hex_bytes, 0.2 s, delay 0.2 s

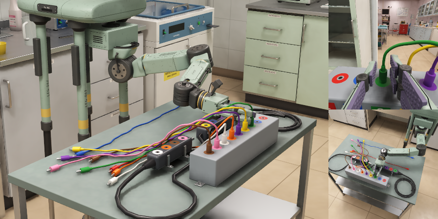R 277 606 1659, 84 11 -53, -53 -3 -85, 26. Base. Camera 1576, 0 33 94, 100 -1 0

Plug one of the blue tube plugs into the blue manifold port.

83F7DC6A576273F8D6C99800800800
